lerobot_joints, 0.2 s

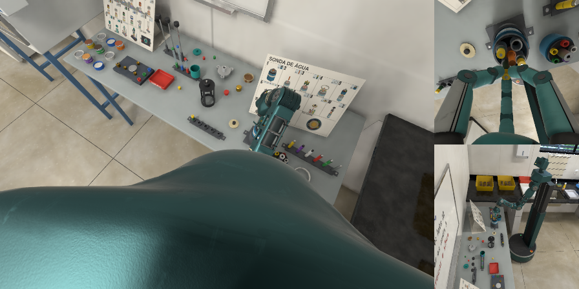R joints 14 19 101 23 -87 148, 521 -69 1011, 0 -1 -100, -92 -39 0, 8, tips 0 -13 152, 10 6 152, -12 7 152. Torso joints 818. Base. Head 15 67. Camera 87 15 1688, 38 10 -92, 25 -97 0
{"j1.pos": 14.2, "j2.pos": 19.1, "j3.pos": 101.1, "j4.pos": 22.6, "j5.pos": -86.8, "j6.pos": 148.2, "grip.pos": 6, "thumb_x.pos": 0.0, "thumb_y.pos": -12.9, "thumb_z.pos": 151.5, "index_x.pos": 9.8, "index_y.pos": 5.7, "index_z.pos": 152.0, "middle_x.pos": -11.5, "middle_y.pos": 6.7, "middle_z.pos": 151.7, "t1.pos": 817.6, "forward.pos": 0.0, "left.pos": 0.0, "turn_left.pos": 0.0, "pan.pos": 14.5, "tilt.pos": 66.6}

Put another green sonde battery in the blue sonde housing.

{"j1.pos": 14.2, "j2.pos": 18.4, "j3.pos": 99.8, "j4.pos": 22.7, "j5.pos": -84.8, "j6.pos": 147.4, "grip.pos": 0, "thumb_x.pos": 0.0, "thumb_y.pos": 1.9, "thumb_z.pos": 143.6, "index_x.pos": -8.4, "index_y.pos": -5.1, "index_z.pos": 139.9, "middle_x.pos": 6.5, "middle_y.pos": -5.3, "middle_z.pos": 139.8, "t1.pos": 817.6, "forward.pos": 0.0, "left.pos": 0.0, "turn_left.pos": 0.0, "pan.pos": 14.5, "tilt.pos": 66.6}
